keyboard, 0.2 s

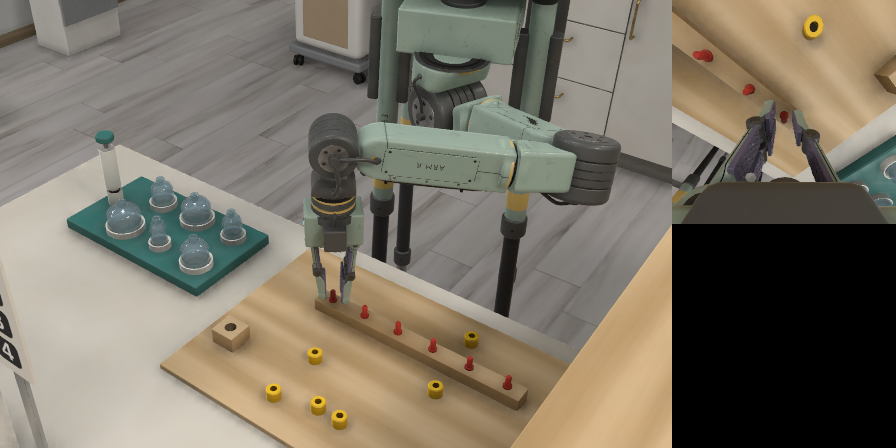R -2 818 986, 0 100 0, -100 0 -6, 22. Camera 883, 0 58 81, 100 0 0

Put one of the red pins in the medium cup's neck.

> f7
